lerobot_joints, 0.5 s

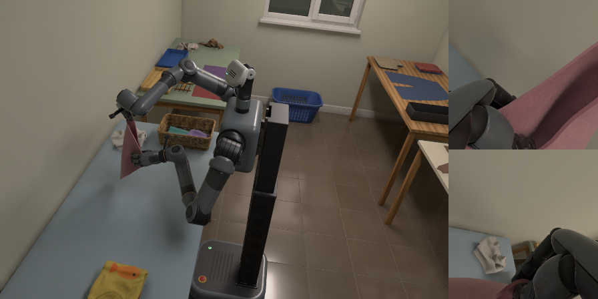R joints 117 22 -95 79 90 -115 108, 574 3 1204, -18 -36 -92, 71 -69 13, 0, tips 15 37 124, 24 50 125, 6 50 126, -13 48 121. L joints 14 29 -58 116 -44 -76 156, 538 36 1021, 79 -50 -35, -53 -85 1, 8, tips 17 -34 123, 25 -60 125, 6 -59 124, -13 -54 121. Torso joints 711. Base. Camera -18 1423 2098, 7 -82 -57, -98 -15 9
{"right_j1.pos": 117.1, "right_j2.pos": 22.2, "right_j3.pos": -94.6, "right_j4.pos": 78.8, "right_j5.pos": 90.0, "right_j6.pos": -115.1, "right_j7.pos": 107.9, "right_grip.pos": 0, "right_thumb_x.pos": 14.9, "right_thumb_y.pos": 36.9, "right_thumb_z.pos": 123.7, "right_index_x.pos": 23.7, "right_index_y.pos": 49.9, "right_index_z.pos": 124.6, "right_middle_x.pos": 5.6, "right_middle_y.pos": 50.2, "right_middle_z.pos": 125.6, "right_ring_x.pos": -12.6, "right_ring_y.pos": 47.6, "right_ring_z.pos": 121.2, "left_j1.pos": 13.7, "left_j2.pos": 29.4, "left_j3.pos": -57.5, "left_j4.pos": 116.4, "left_j5.pos": -44.3, "left_j6.pos": -75.5, "left_j7.pos": 156.2, "left_grip.pos": 9, "left_thumb_x.pos": 17.0, "left_thumb_y.pos": -34.3, "left_thumb_z.pos": 122.9, "left_index_x.pos": 24.7, "left_index_y.pos": -59.8, "left_index_z.pos": 124.5, "left_middle_x.pos": 5.6, "left_middle_y.pos": -58.8, "left_middle_z.pos": 124.2, "left_ring_x.pos": -13.2, "left_ring_y.pos": -54.4, "left_ring_z.pos": 120.9, "t1.pos": 710.9, "forward.pos": 0.0, "left.pos": 0.0, "turn_left.pos": 0.0}

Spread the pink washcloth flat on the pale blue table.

{"right_j1.pos": 117.1, "right_j2.pos": 22.2, "right_j3.pos": -94.5, "right_j4.pos": 78.8, "right_j5.pos": 90.0, "right_j6.pos": -115.1, "right_j7.pos": 107.9, "right_grip.pos": 0, "right_thumb_x.pos": 20.6, "right_thumb_y.pos": 67.8, "right_thumb_z.pos": 109.7, "right_index_x.pos": 21.8, "right_index_y.pos": 31.0, "right_index_z.pos": 115.2, "right_middle_x.pos": 5.6, "right_middle_y.pos": 39.2, "right_middle_z.pos": 119.6, "right_ring_x.pos": -13.1, "right_ring_y.pos": 48.3, "right_ring_z.pos": 121.2, "left_j1.pos": 12.5, "left_j2.pos": 29.4, "left_j3.pos": -58.0, "left_j4.pos": 117.3, "left_j5.pos": -44.9, "left_j6.pos": -76.9, "left_j7.pos": 155.6, "left_grip.pos": 9, "left_thumb_x.pos": 17.2, "left_thumb_y.pos": -34.7, "left_thumb_z.pos": 122.9, "left_index_x.pos": 24.6, "left_index_y.pos": -59.3, "left_index_z.pos": 124.5, "left_middle_x.pos": 5.6, "left_middle_y.pos": -58.5, "left_middle_z.pos": 123.6, "left_ring_x.pos": -13.4, "left_ring_y.pos": -55.0, "left_ring_z.pos": 121.0, "t1.pos": 710.9, "forward.pos": -0.1, "left.pos": 0.0, "turn_left.pos": 0.0}
